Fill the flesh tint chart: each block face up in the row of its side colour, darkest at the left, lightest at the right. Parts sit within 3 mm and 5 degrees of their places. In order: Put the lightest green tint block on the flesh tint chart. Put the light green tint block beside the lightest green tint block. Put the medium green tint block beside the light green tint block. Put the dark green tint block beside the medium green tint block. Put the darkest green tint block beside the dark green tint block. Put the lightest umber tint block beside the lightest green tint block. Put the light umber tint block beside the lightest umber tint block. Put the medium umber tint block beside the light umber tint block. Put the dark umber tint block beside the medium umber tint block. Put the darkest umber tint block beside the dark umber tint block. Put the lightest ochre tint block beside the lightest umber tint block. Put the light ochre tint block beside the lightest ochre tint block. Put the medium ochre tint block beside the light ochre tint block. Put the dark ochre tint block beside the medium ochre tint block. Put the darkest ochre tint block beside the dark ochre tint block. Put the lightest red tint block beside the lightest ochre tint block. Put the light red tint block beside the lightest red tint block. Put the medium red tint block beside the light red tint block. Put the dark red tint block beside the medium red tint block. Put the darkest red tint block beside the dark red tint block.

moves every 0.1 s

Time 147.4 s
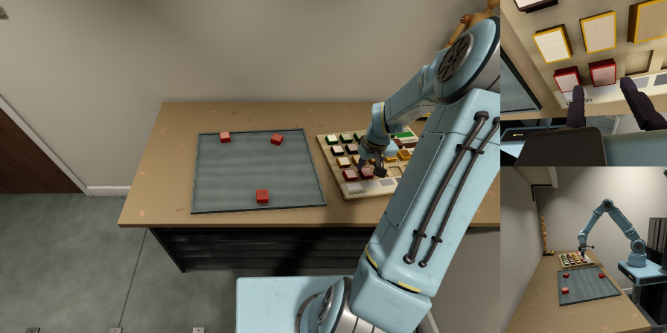C551 R589647370501600500599499514046e577535318

R456488517500499500500
R452494518
R449498519
R448500519500499501500
R449500519
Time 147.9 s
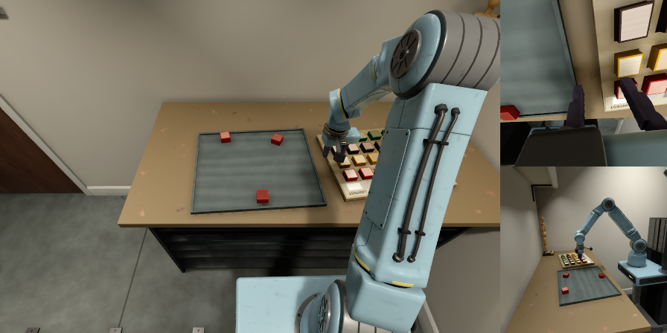C551 R563644380500600500599500515046e563534322

R450501519
R449501519500499500500
R448500519
R449500519
R450500519
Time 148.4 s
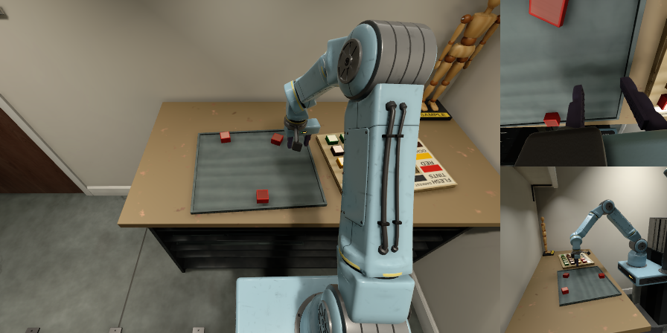C551 R535644391501600500599499516046e548539330

R450501519500499500500
R450500519
R449501519e477517514
R449501519500499501500e476519514
R449500519e473521513
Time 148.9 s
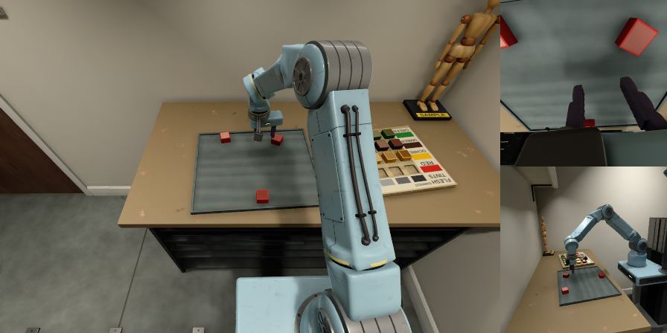C551 R511645401500600500598500518046e534548337

R449500519
R449501519
R450502519501499500500
R455504517
R462506515
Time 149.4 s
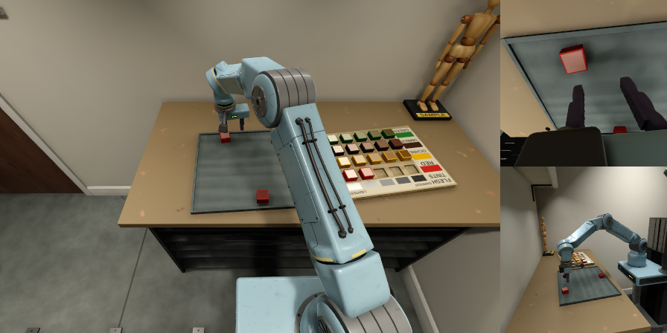C551 R484645411500600500598500519046e518563344

R472508511
R482507507
R492504503
R498502501
hold
hold
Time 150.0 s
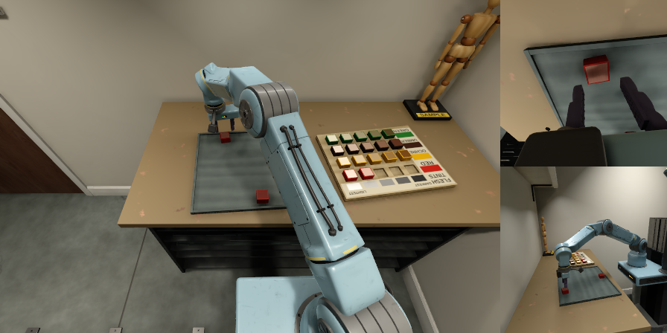C551 R475648414500600500598500519046e512571346

R500509500500499500500
R501517500
R501520500
R500517500
R500511500
